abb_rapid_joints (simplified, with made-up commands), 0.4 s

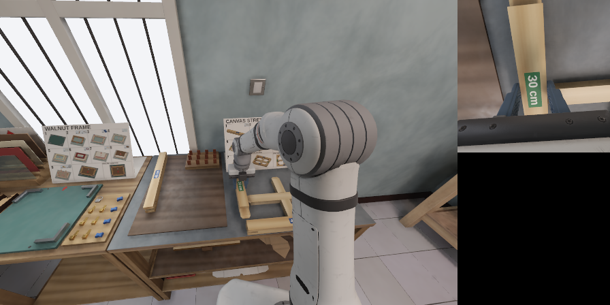R joints -25 20 111 0 49 9, 492 199 67, -1 0 -100, 27 -96 0, 39. Torso joints 412. Base. Camera 9 166 618, 79 15 -60, 18 -98 0
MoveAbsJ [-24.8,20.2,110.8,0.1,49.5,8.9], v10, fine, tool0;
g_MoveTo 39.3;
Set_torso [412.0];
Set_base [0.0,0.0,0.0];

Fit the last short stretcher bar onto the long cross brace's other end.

MoveAbsJ [-24.9,21.1,114.2,0.8,45.0,8.1], v80, fine, tool0;
g_MoveTo 29.7;
